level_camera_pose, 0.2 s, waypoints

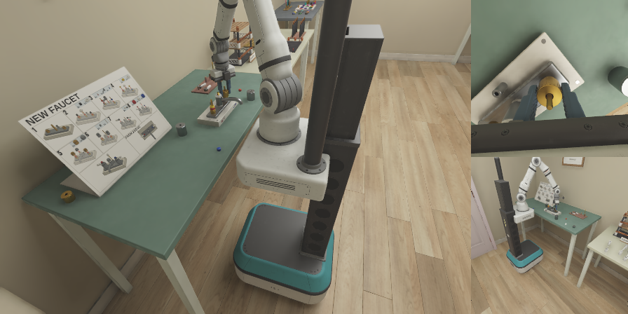R -94 517 1121, 0 100 1, 85 -1 53, 33. Base. Camera 1457, -5 64 76, 100 8 0
R477629530500600501585499553033 B500500500

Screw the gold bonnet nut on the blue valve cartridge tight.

R477630530500600501600500505029
